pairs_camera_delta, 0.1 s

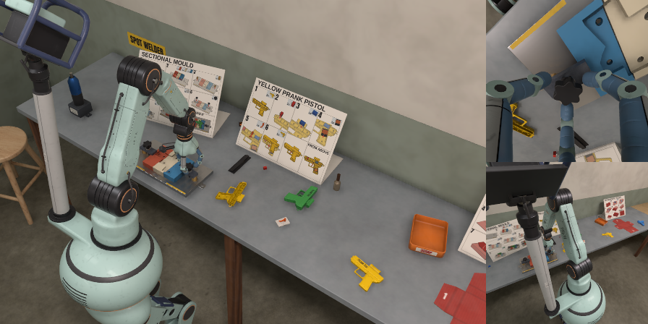R -214 16 1981, 1 73 68, 19 -67 71, 44, tips 0 -30 147, 26 15 146, -26 15 147. Base. Camera 1444, 0 -73 -68

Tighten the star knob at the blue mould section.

position x=+0 y=+0 z=+0 rotation rx=-0.1 ry=-21.1 rz=-19.7 grip=+1 thumb thumb_x=+0 thumb_y=+0 thumb_z=+0 index index_x=+0 index_y=+0 index_z=+0 middle middle_x=+0 middle_y=+0 middle_z=+0
